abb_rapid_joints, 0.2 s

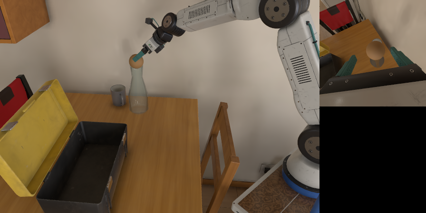R joints -8 26 88 31 24 135, 1012 121 1098, 66 30 -69, 46 -88 6, 99. Camera 69 784 1571, 64 -53 -55, -64 -77 0
MoveAbsJ [-7.7,26.0,87.9,30.9,23.9,134.9], vmax, fine, tool0;
g_MoveTo 99.4;

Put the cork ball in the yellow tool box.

MoveAbsJ [-6.1,27.5,85.4,26.2,26.1,143.9], vmax, fine, tool0;
